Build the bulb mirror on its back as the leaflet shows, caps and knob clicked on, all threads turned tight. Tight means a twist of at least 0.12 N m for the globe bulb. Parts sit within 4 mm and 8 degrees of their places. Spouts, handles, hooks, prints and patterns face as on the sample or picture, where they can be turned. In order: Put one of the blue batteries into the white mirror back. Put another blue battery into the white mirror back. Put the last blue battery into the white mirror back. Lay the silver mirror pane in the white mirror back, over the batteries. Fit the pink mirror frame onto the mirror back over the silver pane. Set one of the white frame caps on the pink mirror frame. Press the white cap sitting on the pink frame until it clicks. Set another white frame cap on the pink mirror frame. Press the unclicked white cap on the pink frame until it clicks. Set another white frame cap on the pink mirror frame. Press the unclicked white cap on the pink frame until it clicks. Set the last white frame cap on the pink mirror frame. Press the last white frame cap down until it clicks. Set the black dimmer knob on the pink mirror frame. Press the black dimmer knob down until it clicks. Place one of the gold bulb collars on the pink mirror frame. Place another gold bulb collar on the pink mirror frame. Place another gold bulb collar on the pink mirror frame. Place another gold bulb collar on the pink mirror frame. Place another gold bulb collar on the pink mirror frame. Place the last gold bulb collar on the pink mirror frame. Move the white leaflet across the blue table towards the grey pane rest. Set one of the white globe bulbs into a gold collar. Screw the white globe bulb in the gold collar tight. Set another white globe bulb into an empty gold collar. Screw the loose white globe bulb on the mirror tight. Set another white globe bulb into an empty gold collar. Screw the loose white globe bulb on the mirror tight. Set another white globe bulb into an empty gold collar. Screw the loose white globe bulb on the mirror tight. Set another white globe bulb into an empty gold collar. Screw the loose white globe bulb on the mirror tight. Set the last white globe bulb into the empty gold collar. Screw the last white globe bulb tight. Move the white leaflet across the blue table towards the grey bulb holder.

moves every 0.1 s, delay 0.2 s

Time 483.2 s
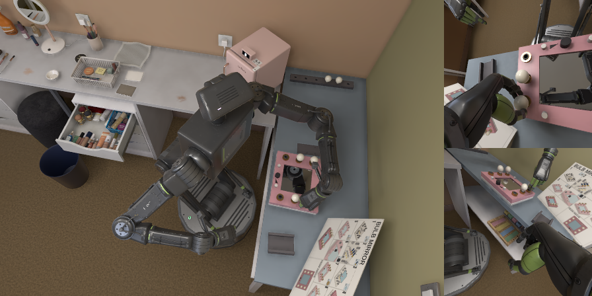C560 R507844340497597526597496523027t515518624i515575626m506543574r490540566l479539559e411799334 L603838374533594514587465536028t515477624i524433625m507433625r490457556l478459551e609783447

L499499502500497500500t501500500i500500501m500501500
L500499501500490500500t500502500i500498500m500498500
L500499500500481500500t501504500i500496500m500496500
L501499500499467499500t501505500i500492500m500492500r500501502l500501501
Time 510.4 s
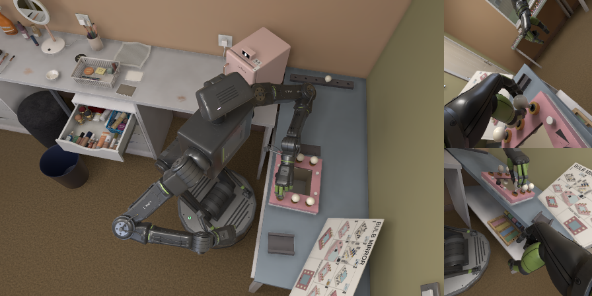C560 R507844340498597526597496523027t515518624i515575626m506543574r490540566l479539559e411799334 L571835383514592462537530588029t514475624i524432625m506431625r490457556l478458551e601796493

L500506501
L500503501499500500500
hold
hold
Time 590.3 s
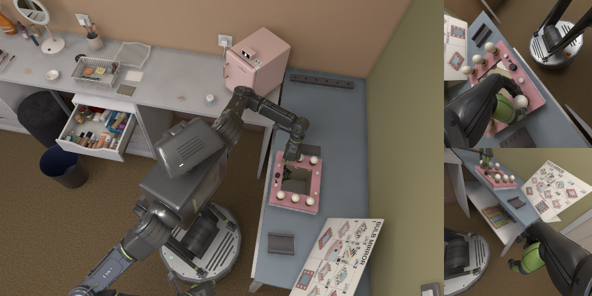C560 R486830284496597526596496529027t515518624i515575626m506543574r490540566l479539559e392785271 L582839434510593535527464589028t517475624i524433624m506432624r490459557l479460552e525784477

L498499499500521500500
L498499499500519501500
L498499499500515501500t497475492m500509497r500499499
L498499499500510501500
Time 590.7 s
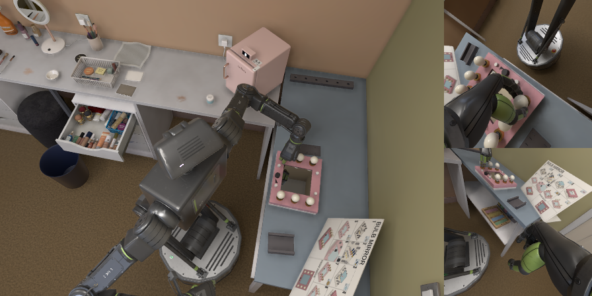C560 R486830284496597526596496529027t515518624i515575626m506543574r490540566l479539559e392785271 L582839434521593530552463577027t519475624i524433625m506433624r490458556l478458551e527781478

L498499499500508501500
L500499499500498500500t495475492
hold
hold
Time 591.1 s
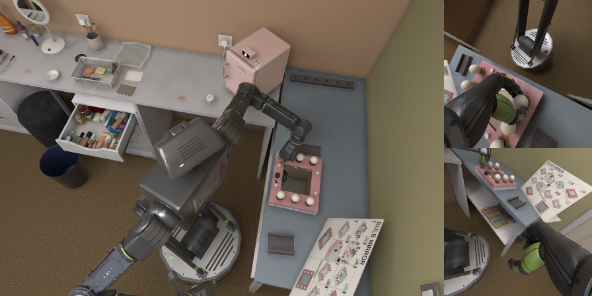C560 R486830284496597526596496529027t515518624i515575626m506543574r490540566l479539559e392785271 L582839434524593527562464570027t519475624i524432625m506433624r490457556l478458551e529780478

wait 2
L500499499500501500500t496473491i498511497m500510496
L500499499500502500500t496472490i498512497m500511496
L500499499500504500500
L500500500500506500500i499513496
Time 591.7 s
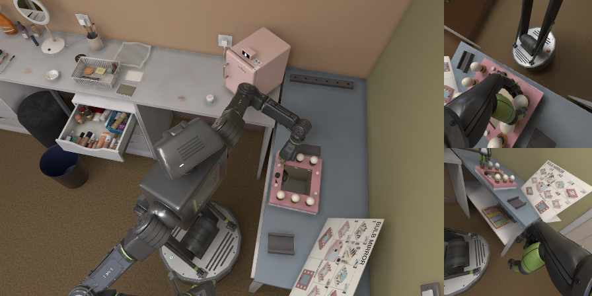C560 R486830284496597526596496529027t515518624i515575626m506543574r490540566l479539559e392785271 L582839434523593528559464572027t518474624i524432625m506432624r490457556l478458551e529780478

L500500500500507501500
L500499500501507501500
L500499500501505500500t494472490
hold
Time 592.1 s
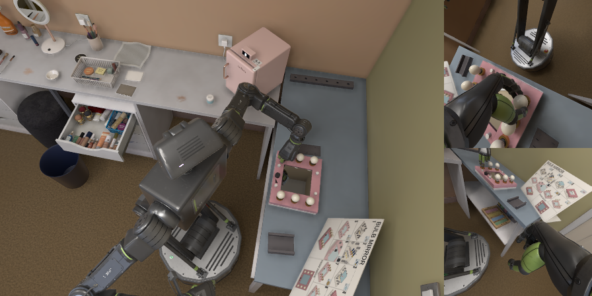C560 R486830284496597526596496529027t515518624i515575626m506543574r490540566l479539559e392785271 L582839434525593526563464568027t519474624i524432625m505432624r490457556l478458551e529780478

hold
Lt492473490m501512495
hold
L499499499
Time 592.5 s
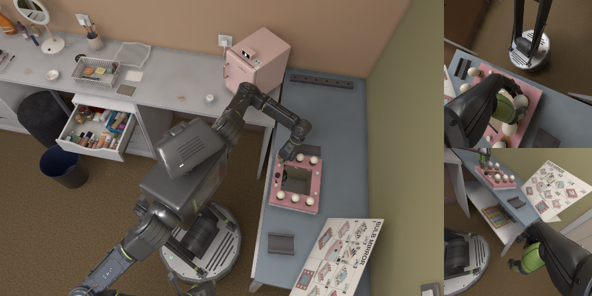C560 R486830284496597526596496529027t515518624i515575626m506543574r490540566l479539559e392785271 L582839434526593526566464566027t519474624i524432625m505432624r490457556l478458551e529779478

hold
Lt491473490
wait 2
Lt494486496i499507498m500506498
Lt501500500i500500501m500501500
L499498500t500502500i500498500m500498500
Lt500504500i500496500m500496500
Lt498508500i500492500m501492500r500501502l500501501
Lt497508500m501492500r500503503l501503503
Lt496505500m501495500r500502506l501502505
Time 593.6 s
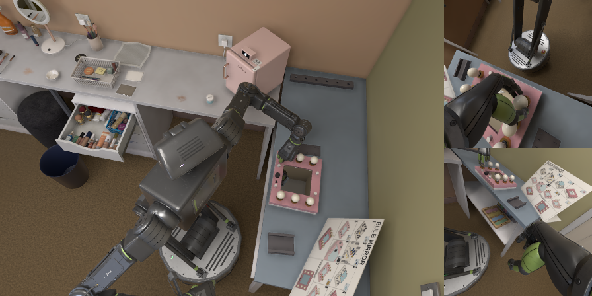C560 R486830284496597526596496529027t515518624i515575626m506543574r490540566l479539559e392785271 L582838434526593526566464566034t520478624i524429625m505429625r490457556l478458551e529779478

Lr500501504
Lr500500503l500500502
Lr500500502l500500502
L500495499r500500502
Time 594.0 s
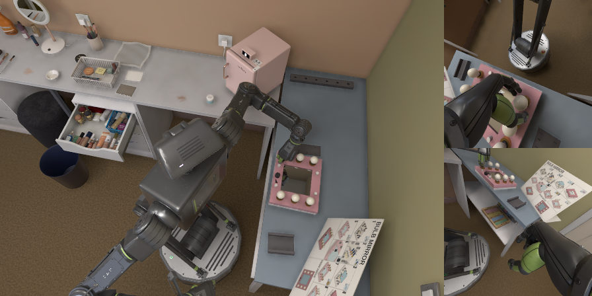C560 R486830284496597526596496529027t515518624i515575626m506543574r490540566l479539559e392785271 L582838434526593526566464565046t516484624i524423625m506422625r490460561l479461555e529779478

L500489499r500500502
L502482493498498501500r500500502l501500502
L507477484496493502500r500500502
L511475471493488503500r500500502l500500502
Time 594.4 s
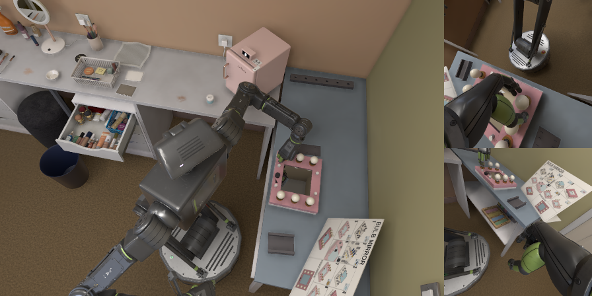C560 R486830284496597526596496529027t515518624i515575626m506543574r490540566l479539559e392785271 L582836434526593525566464565047t516484624i524423625m506422625r490460563l478461557e529779479

L515476460490484504500l500500501
L517477454487482504500e525490492
L517477453487481503500e522489493
L516477453486480503500e519491492
